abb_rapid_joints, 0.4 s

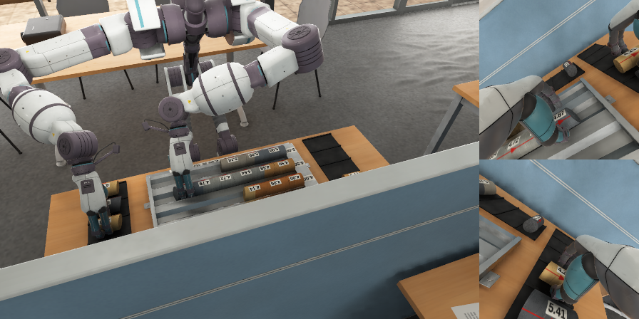R joints 110 79 -88 112 52 -49 49, 734 -453 34, 10 -2 -99, 99 -3 10, 41, tips 21 28 153, 29 89 155, 6 90 154. L joints 132 8 -109 108 50 -80 108, 679 -199 50, 9 -1 -100, -100 2 -9, 50, tips 22 -23 153, 30 -94 155, 6 -94 155. Torso joints 343. Base. Camera 1406 -232 873, -67 21 -71, 31 95 -1
T_ROB_R: MoveAbsJ [110.3,79.2,-88.1,111.9,51.5,-48.7,49.4], vmax, fine, tool0;
T_ROB_R: g_MoveTo 41.1;
T_ROB_R: Set_thumb [21.2,27.8,153.2];
T_ROB_R: Set_index [29.3,89.0,154.6];
T_ROB_R: Set_middle [5.6,89.6,154.4];
T_ROB_L: MoveAbsJ [131.9,8.2,-108.8,107.7,50.1,-79.7,108.1], vmax, fine, tool0;
T_ROB_L: g_MoveTo 50.2;
T_ROB_L: Set_thumb [22.3,-23.3,153.0];
T_ROB_L: Set_index [30.1,-93.7,155.1];
T_ROB_L: Set_middle [6.2,-94.1,154.8];
Set_torso [343.1];
Set_base [0.0,0.0,0.0];

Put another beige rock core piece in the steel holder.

T_ROB_R: MoveAbsJ [114.5,79.2,-85.4,113.9,56.0,-54.5,47.2], vmax, fine, tool0;
T_ROB_R: g_MoveTo 26.5;
T_ROB_R: Set_thumb [24.3,57.9,145.1];
T_ROB_R: Set_index [29.0,68.5,149.6];
T_ROB_R: Set_middle [6.4,79.1,151.5];
T_ROB_L: MoveAbsJ [135.7,17.1,-108.3,110.8,50.8,-69.0,95.1], vmax, fine, tool0;
T_ROB_L: g_MoveTo 48.9;
T_ROB_L: Set_thumb [22.2,-23.2,152.9];
T_ROB_L: Set_index [30.1,-92.7,155.1];
T_ROB_L: Set_middle [6.2,-92.4,154.8];
Set_torso [339.8];
Set_base [0.1,0.0,0.0];
